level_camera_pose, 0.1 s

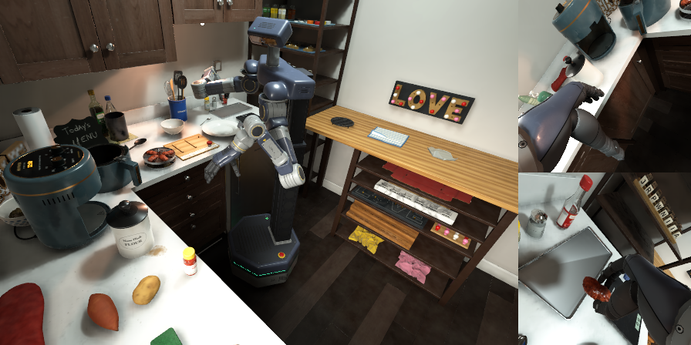R -225 673 1948, 12 99 -4, 55 -3 83, 30, tips 15 22 124, 24 66 126, 6 66 125, -10 42 56, -22 42 51. L -110 607 862, 0 100 0, 97 0 25, 96, tips 15 12 123, 21 -106 124, 4 -106 125, -13 -107 122, -28 -104 102. Base. Camera 818, 3 56 83, 100 -5 0
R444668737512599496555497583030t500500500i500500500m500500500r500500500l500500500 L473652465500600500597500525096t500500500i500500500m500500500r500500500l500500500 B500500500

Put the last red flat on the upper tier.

R437668724512599498544496590015t501510498i499495499m500496498l501500501 L472652465500600500597500525096
